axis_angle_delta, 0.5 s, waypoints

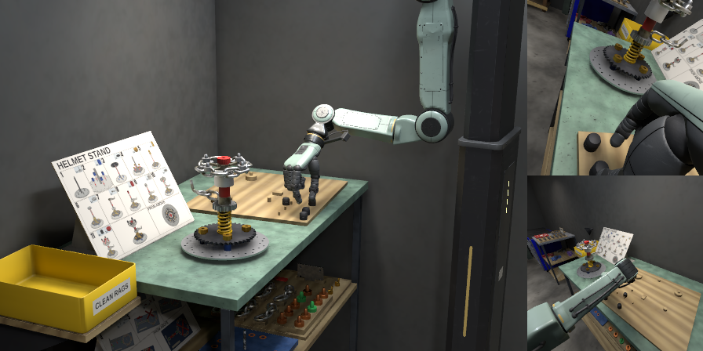R 377 176 69, -15 11 -98, 35 94 5, 18, tips 20 30 149, 20 82 150, 8 52 90, -13 49 80. Camera -607 2163 763, 48 -84 -27, -87 -49 0

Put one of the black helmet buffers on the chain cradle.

position: 0.0 -0.3 -0.6; rotation: -0.95 0.00 0.31 0.4; thumb: 0.0 0.0 0.0; index: 0.0 0.0 0.0; middle: 0.0 0.0 0.0; ring: 0.0 0.0 0.0
